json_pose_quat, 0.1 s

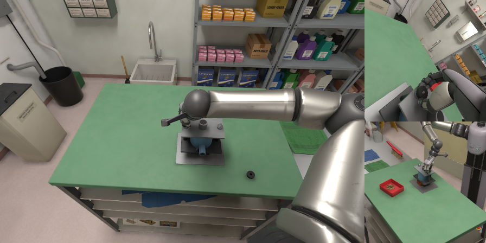R 501 -193 154, 0 0 -100, 98 -21 0, 17, tips 4 24 103, 21 53 105, 5 56 105, -8 35 47. Base. Head -22 48. Camera 125 -30 619, 62 -25 -74, -38 -93 0
{"arm": {"position": [0.501, -0.193, 0.154], "rotation": [0.001, 0.777, 0.630, 0.000], "gripper": 0.017, "thumb": [0.004, 0.024, 0.103], "index": [0.021, 0.053, 0.105], "middle": [0.005, 0.056, 0.105], "ring": [-0.008, 0.035, 0.047]}, "base": [0.000, 0.000, 0.000], "head": [-0.386, 0.837]}

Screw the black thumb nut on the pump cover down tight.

{"arm": {"position": [0.501, -0.195, 0.155], "rotation": [0.002, 0.803, 0.596, 0.000], "gripper": 0.003, "thumb": [0.019, 0.043, 0.098], "index": [0.018, 0.046, 0.103], "middle": [0.004, 0.045, 0.101], "ring": [-0.009, 0.036, 0.047]}}
